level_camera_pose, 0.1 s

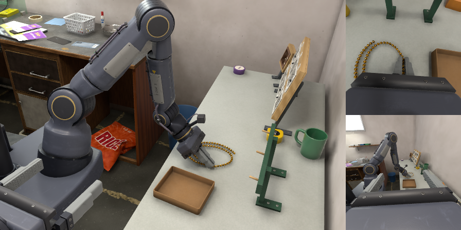R -161 377 382, 44 7 90, 90 -4 -44, 110. L 143 742 834, 67 69 -28, -38 0 -92, 6. Camera 757, 2 55 83, 100 -3 0
R460594345544507590590496456110 L536685459567569472462500408006

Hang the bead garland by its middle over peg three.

L536685458566569472462499408000
